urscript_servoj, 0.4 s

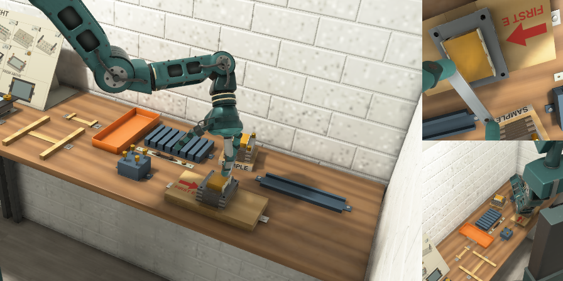R joints 18 26 70 -40 -96 -93, 479 -200 117, -1 1 -100, 33 94 1, 132, tips 0 -52 152, 96 55 136, -51 30 153. Torso joints 811. Base. Camera -199 -975 794, 55 66 -52, 80 -59 9
servoj([0.3111, 0.4522, 1.2299, -0.6945, -1.6791, -1.6281])
rq_move(28)
set_thumb([0.000, -0.052, 0.152])
set_index([0.096, 0.055, 0.136])
set_middle([-0.051, 0.030, 0.153])
set_torso([0.811])
set_base([0.000, 0.000, 0.0000])

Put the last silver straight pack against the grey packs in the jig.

servoj([0.4006, 0.5098, 1.0640, -0.6953, -1.6587, -1.4797])
rq_move(54)
set_thumb([0.000, -0.038, 0.150])
set_index([0.099, 0.057, 0.133])
set_middle([-0.035, 0.020, 0.152])
set_base([0.000, 0.000, 0.0001])
